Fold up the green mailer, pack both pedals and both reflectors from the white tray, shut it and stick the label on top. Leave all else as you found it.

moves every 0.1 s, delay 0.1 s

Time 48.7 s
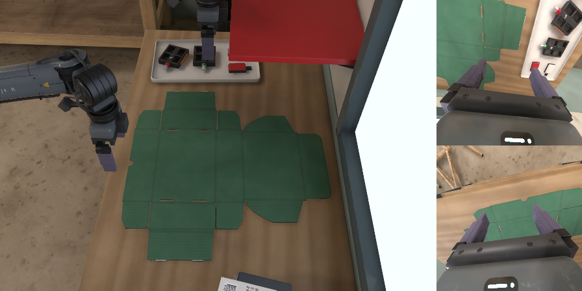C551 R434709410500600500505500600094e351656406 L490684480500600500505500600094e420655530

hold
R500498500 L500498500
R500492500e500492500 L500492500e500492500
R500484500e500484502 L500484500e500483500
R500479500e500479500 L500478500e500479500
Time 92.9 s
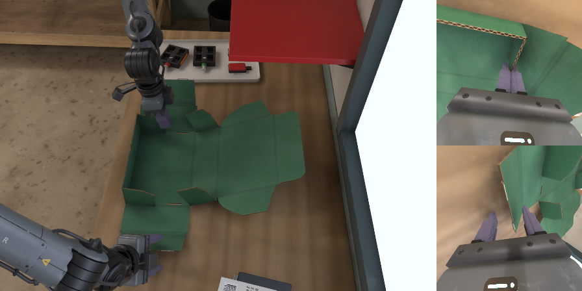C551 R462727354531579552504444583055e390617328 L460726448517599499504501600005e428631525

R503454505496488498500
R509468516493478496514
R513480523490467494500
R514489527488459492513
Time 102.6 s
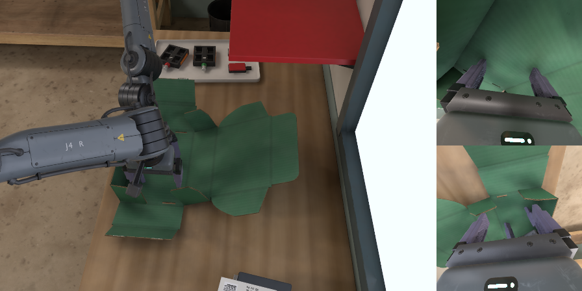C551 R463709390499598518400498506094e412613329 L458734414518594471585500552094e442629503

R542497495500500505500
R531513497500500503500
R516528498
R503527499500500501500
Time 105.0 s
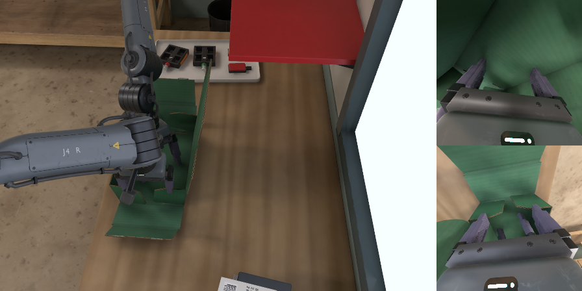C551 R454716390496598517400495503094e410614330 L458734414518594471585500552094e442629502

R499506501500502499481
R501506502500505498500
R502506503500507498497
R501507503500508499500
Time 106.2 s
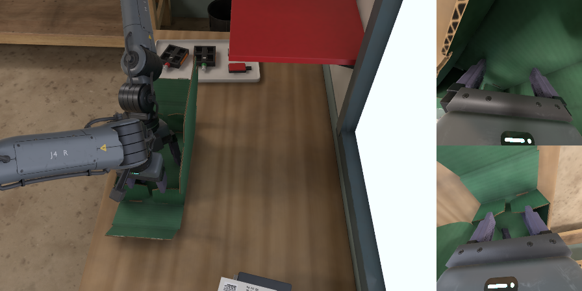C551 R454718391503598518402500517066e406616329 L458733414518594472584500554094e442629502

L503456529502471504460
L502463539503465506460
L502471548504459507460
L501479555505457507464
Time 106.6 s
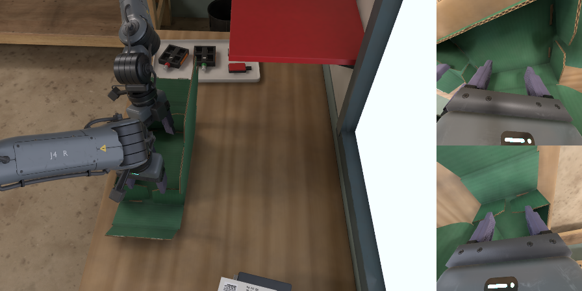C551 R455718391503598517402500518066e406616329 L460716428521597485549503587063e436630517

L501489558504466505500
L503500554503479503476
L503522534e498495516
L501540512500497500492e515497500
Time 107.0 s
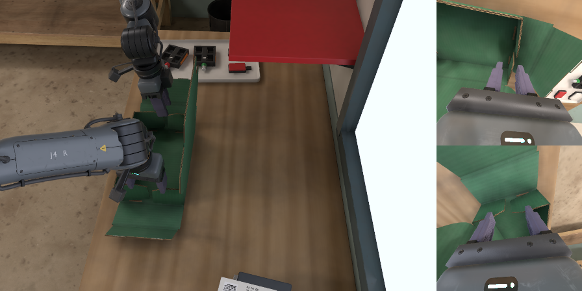C551 R454718391503598517402500518066e406616329 L460714451517599498508500600030e419632530

L502534502
L500519500500500500478
L499508499
L499502497
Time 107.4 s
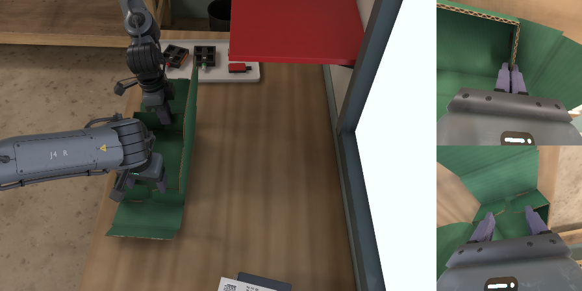C551 R455718391504598517402500518066e406616329 L461726452517598498507500600004e424631528

L498502498
L498502498
hold
hold
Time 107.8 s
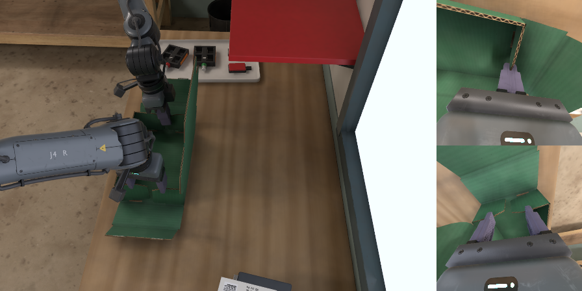C551 R455718391504598517402501518066e406615329 L461726450517598498508500600003e424631527

L498502500
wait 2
R499489495500502501500 L498504501
R499472488501508501497 L498506501
R501477481503525500496 L498507500
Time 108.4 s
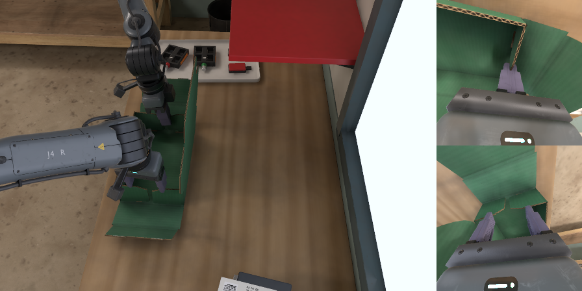C551 R454714390504598518402500521068e405615328 L461726450517598498507500600002e424632527

R501493476504541500493
R500502473505548500500
R502504470506550500500e470492488
R501504469506550499495
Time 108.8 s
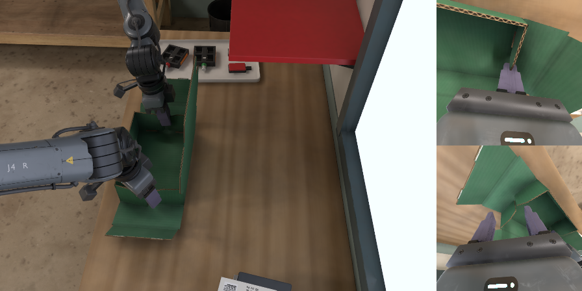C551 R455710379515597518433497574061e394611321 L461726450517598498507501600003e424632527

R501504468505549499494
R500506466507543500500
R500506462509535499500
R499507455512520499500
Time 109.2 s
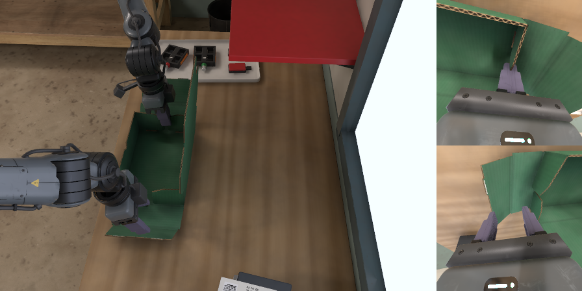C551 R455712364527595513496488599055e382608318 L461726450517598498507501600003e424632526

R500510453515506498500
R504521462519501497500
R505531481522500497500
R506529508520499498500
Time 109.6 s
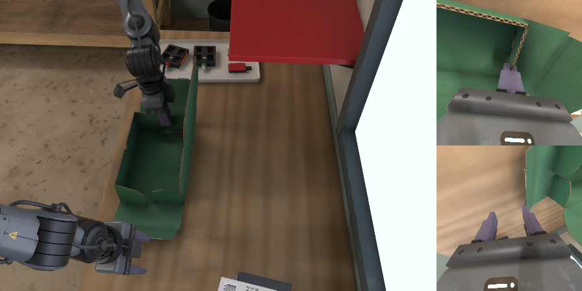C551 R456720347532589533507463593055e379605315 L461726450517598498507501600003e424632527

R505522528516499499500
R504511532510500500500
R502500526504500500500
R501490522501500500500
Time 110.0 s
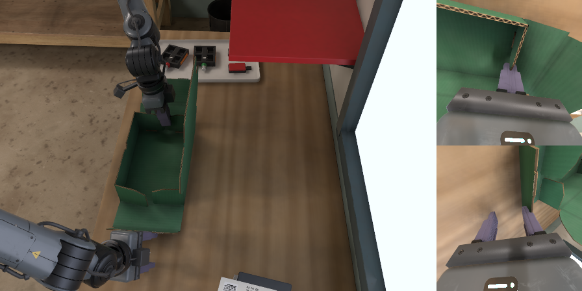C551 R458727356533580551506445583054e387614324 L461726450517598498507500600003e424632526

R501483525e492494493
R501481522
R501482523
R501484526
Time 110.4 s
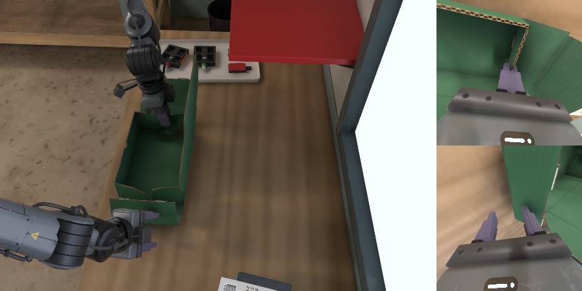C551 R459720366533580551506444583054e384612322 L461726450517598497507502600003e424632527

R501488524500501498500
R501493516
hold
hold
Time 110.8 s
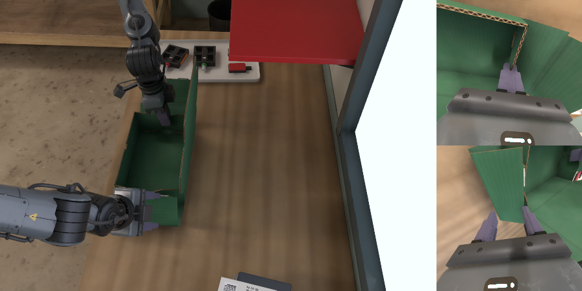C551 R460716374535579550506444583054e381612322 L461726450517598498507500600003e424632526

R499501500
hold
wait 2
R498507490499500500470
R497513480498500501460
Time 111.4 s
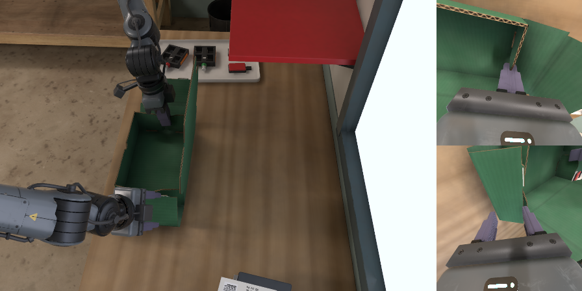C551 R460716374535579551506444583055e381612322 L461726450517598498507500600003e424632526

R496515474497499502460
R495516474496498503460
R495519481495498503460
R494528489493499504465
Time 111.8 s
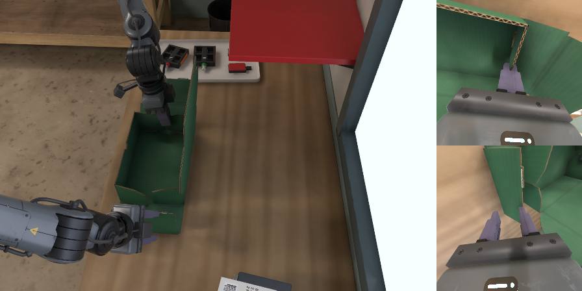C551 R459720365533580550505446584035e383612322 L461726450517598498507500600003e424632526

R493535507492499505500
R501521521496499503500
R501510517497499502500
R500504517
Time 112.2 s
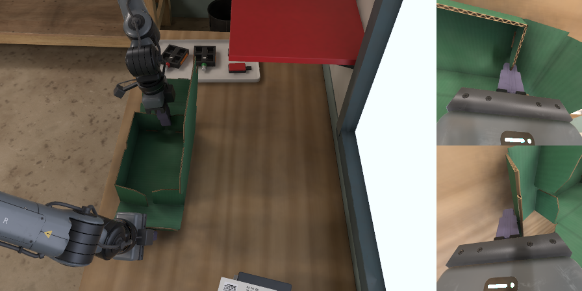C551 R458731366527585545506452587000e388617327 L461726450518598498507500600003e424632526

R500498515
R499495514
R499492516
R500489516
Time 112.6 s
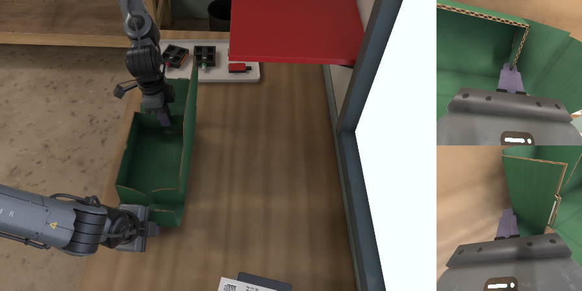C551 R458730370526587543507454589000e387618328 L461726450517598498507501600003e424632527

R500486518
R501486521
R501487524
R500489517
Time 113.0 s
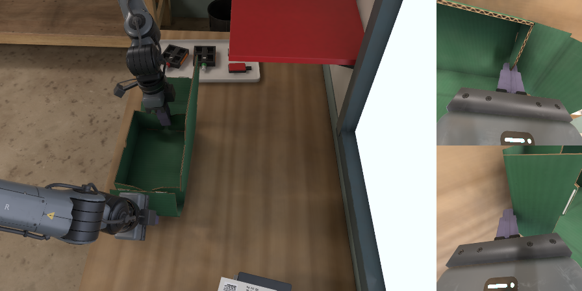C551 R458725375526586543507454589000e386617327 L461726450517599498507501600003e423632527

R499493508
hold
hold
hold
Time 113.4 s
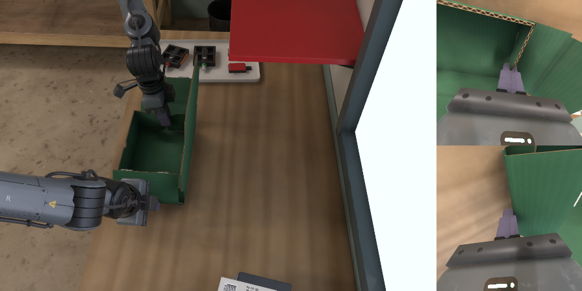C551 R459722380526586544507453588000e385617327 L461726450517599498507501600003e423632526

R500493499502501498530 L499509503
R501487498504502497540 L499509504
R502486499504502496540 L499510505
R503487503504502495540 L499511505
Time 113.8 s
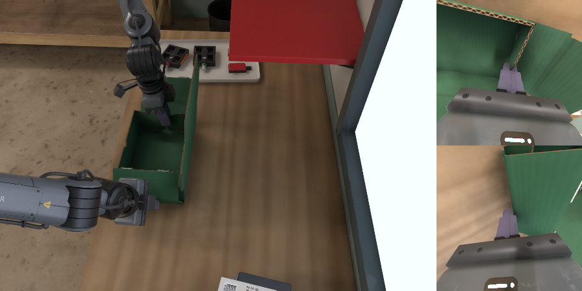C551 R459719380529584546507450587000e383615325 L461726450517599498507501600003e423632527

R503491505505502496540
R502496505504502497538 L499511505
R502499507503502497500
R501501510501502498500e499502503
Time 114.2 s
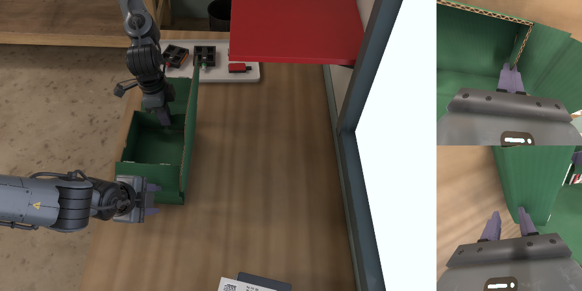C551 R460715381535579550506445583046e380614324 L461726450517599498507501600003e423632527

R501501517500502498500
R502500524498502497500
R501505527491503494500
R501509525483505492500
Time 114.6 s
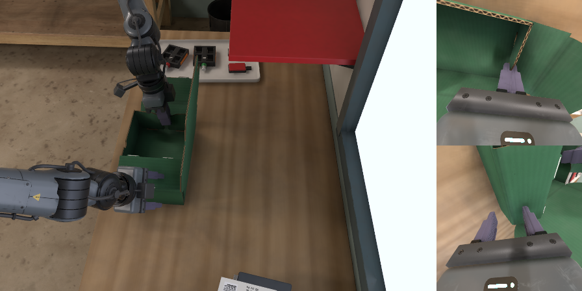C551 R461715388540578549507445583055e379617327 L461726450517598498507501600003e424631527

R500512518476505491500
R501515509473504492497
R501517502474503493500
R502519498477502494500
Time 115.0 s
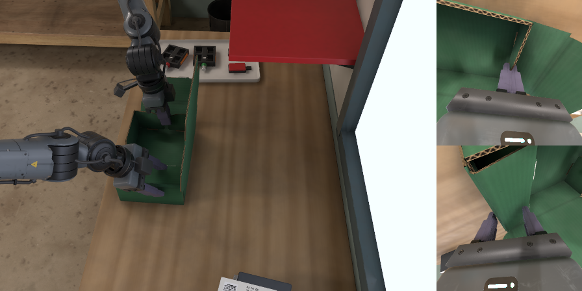C551 R462720396552583519507473596056e374624339 L461726450517598498507501600003e424631527

R501519494483501497500e511513522
R500517490489501499474
R500510488492500500500
R499503491492500501490
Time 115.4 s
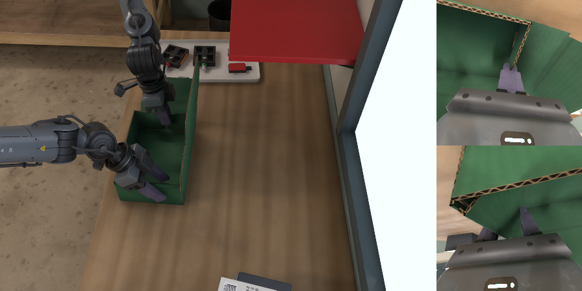C551 R462728394557582497508499600039e377630348 L461726450517598498507501600003e423632527

R499499493491500501490
R499498491490500501472
hold
R499499496498501500500
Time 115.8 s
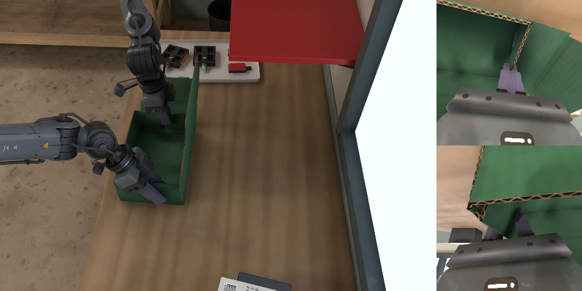C551 R462728391556581486507512599030e379631351 L461726450517598498507501600003e423632527

hold
hold
hold
hold
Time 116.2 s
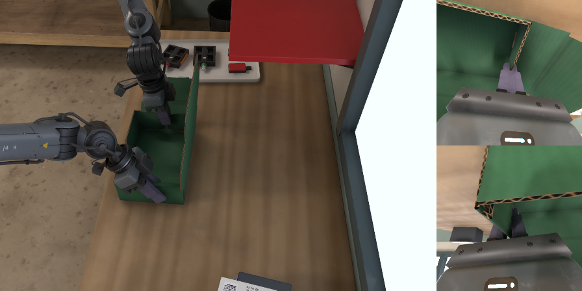C551 R462728390556582487507511599015e379630350 L461726451517598497507501600003e423632527

hold
hold
hold
hold
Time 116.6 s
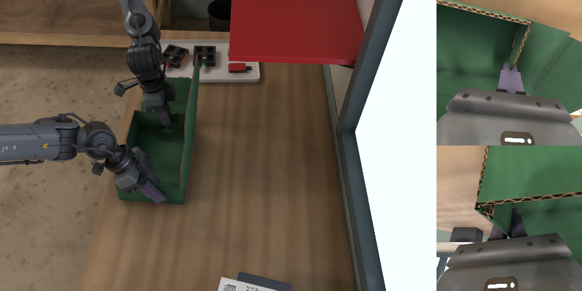C551 R462728390556582487508510599015e379630350 L461726451517599498507501600003e423632527

hold
R500502498
R499506499
R499509500496501500510
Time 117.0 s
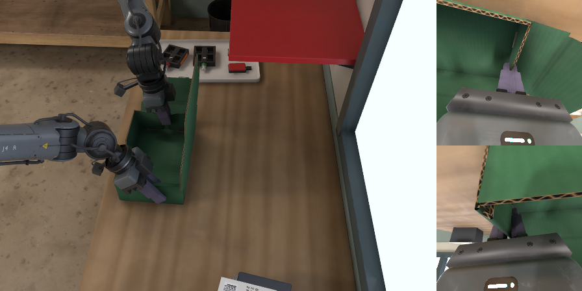C551 R462728390556582487508510599015e379630350 L461726450517599498507501600003e423632527

R499508500495501500505
R499509499
hold
R500508499495501499500
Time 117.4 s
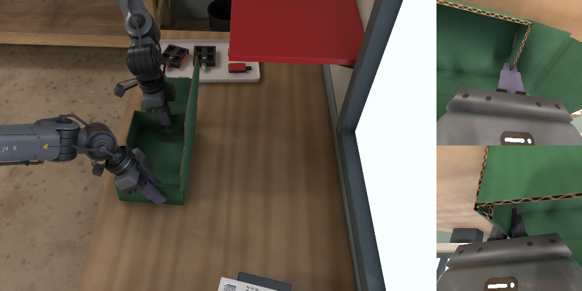C551 R462729390556582487507510599021e379631351 L461726450517598498507501600003e423632527

R501506500
R501508500
R501510500
R501512500
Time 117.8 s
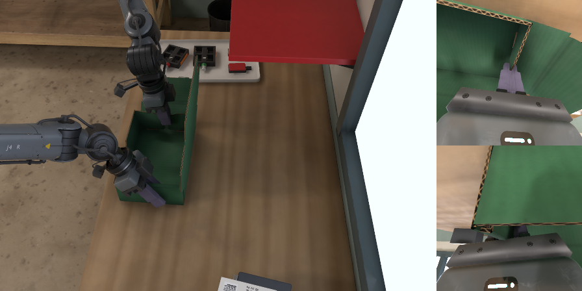C551 R462731390555582484508514599020e380631353 L461726450517598498507501600003e424632527

R501514500
R501516500
hold
hold
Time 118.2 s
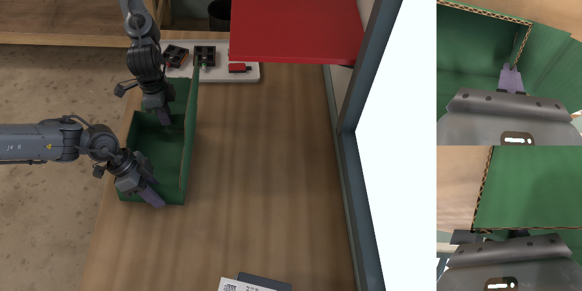C551 R461732390554583484508514599020e380632353 L461726450517598498507501600003e424631527

hold
R503509499499500495506 L498510504500501500522
R503505499 L497506505
R503504499 L494486505
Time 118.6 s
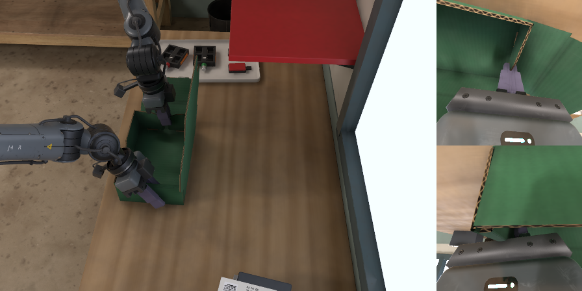C551 R461732390553584484507514599021e380632353 L461726450517598498507501600003e424632527

R503505499500500495500 L492462505500501500533
L498451513498500498500
L505459527496500496530e489485539
L510468539494500494500e494476549
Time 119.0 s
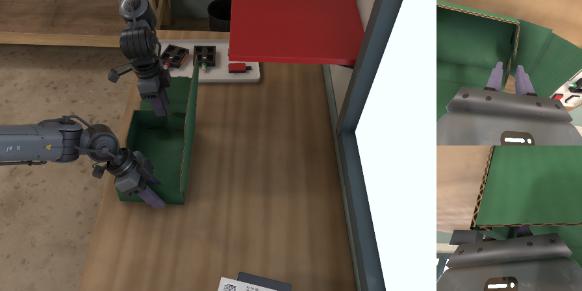C551 R461731390554583485507513599026e380632352 L459713453518598497507501600036e418630534

L513475546492500494506e495468554
L512486551489500496500e494462555
L511498551486500498500e494458551
L509509547484500499500e495461541
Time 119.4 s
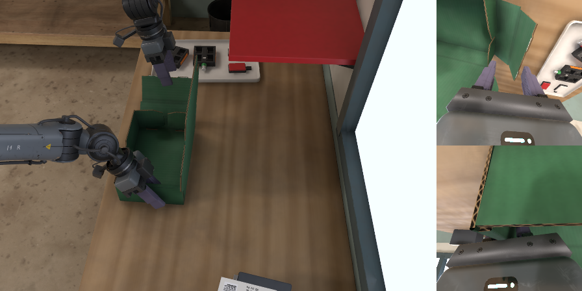C551 R461731390554583485507513599026e380632353 L464702472526595485508513599056e416617557

L508518540484500499500
L508532524482500500500
L507545505480500501500
L503544483482500502500
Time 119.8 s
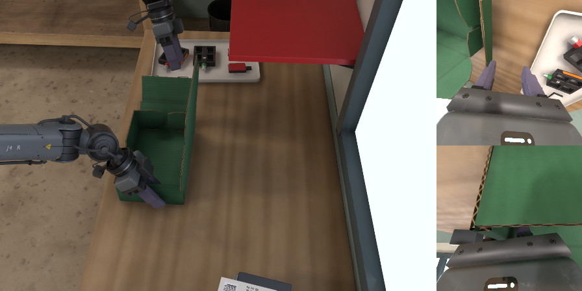C551 R461731390554583485508513599026e379632352 L468710489526588462508538592056e414606569

L500532468487500502500
L498507465493500501500
L497485470
L498480473500500499500
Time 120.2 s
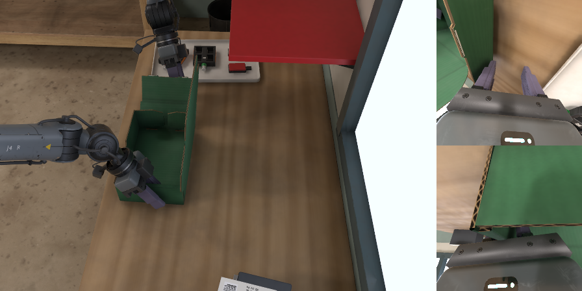C551 R461731390554583485508514599026e380632353 L468723478524579444507556583055e413617558

L498485472500499498500
L497490470500498498500e498507491
L497494470500498498500
L497496469500498497500
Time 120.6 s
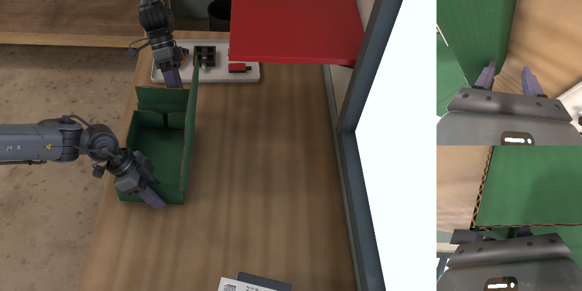C551 R461731390554583485508513599026e380632353 L467716466527579445507556583055e412618556

L497499467501498496500
L498505468508497492500
L498510471516495489500
L497514480521495488500
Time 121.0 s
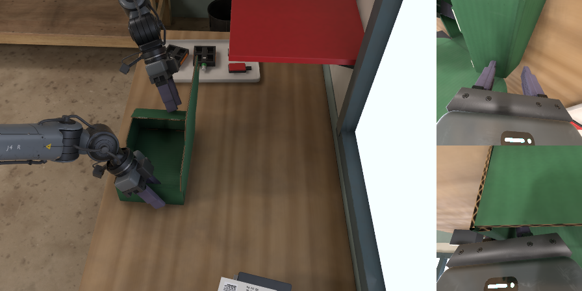C551 R461731390554583485508513599026e380631353 L467716452535579450508551586055e409625547

L498517490525496488497
L501518499525497489500e506516454
L503518502523498490500e510513457
L504519507517499494500e508509467
